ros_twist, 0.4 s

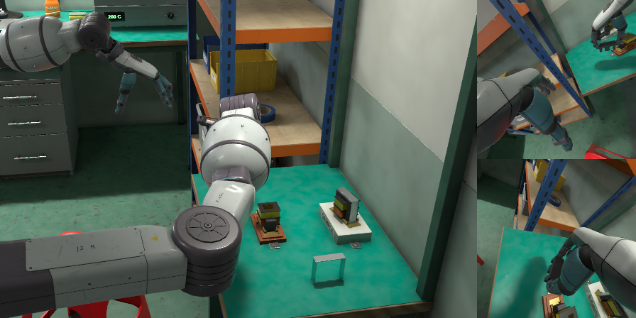R 848 245 111, 2 0 -100, 67 74 1, 39, tips 21 17 153, 21 98 155, 9 56 78. L 637 547 204, 0 0 -100, -100 1 0, 119, tips 22 14 152, 30 -130 154, 6 -130 154. Camera 356 -954 841, 32 82 -47, 94 -35 2

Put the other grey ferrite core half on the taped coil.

right_twist: {linear: {x: 0.008, y: -0.122, z: 0.029}, angular: {x: -0.02, y: 0.00, z: 0.70}}
right_gripper: {position: 0.024}
right_thumb: {thumb_x: 0.002, thumb_y: -0.002, thumb_z: 0.000}
right_index: {index_x: 0.002, index_y: 0.002, index_z: 0.000}
right_middle: {middle_x: 0.000, middle_y: 0.000, middle_z: 0.000}
left_twist: {linear: {x: 0.000, y: 0.000, z: 0.000}, angular: {x: 0.00, y: 0.00, z: 0.00}}
left_gripper: {position: 0.119}
left_thumb: {thumb_x: 0.000, thumb_y: 0.000, thumb_z: 0.000}
left_index: {index_x: 0.000, index_y: 0.000, index_z: 0.000}
left_middle: {middle_x: 0.000, middle_y: 0.000, middle_z: 0.000}
